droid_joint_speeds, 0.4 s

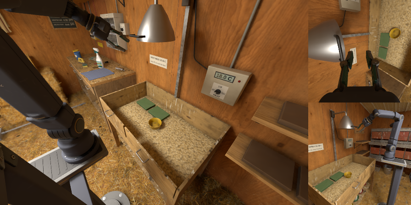R joints -51 -15 -1 107 -52 64 -22, 448 156 726, 81 -12 -58, -58 0 -81, 36. Camera 167 -394 814, 53 61 -59, 76 -65 0

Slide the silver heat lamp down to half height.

[0.07, 0.19, -0.17, -0.45, 0.15, -0.02, -0.39, 0.63]
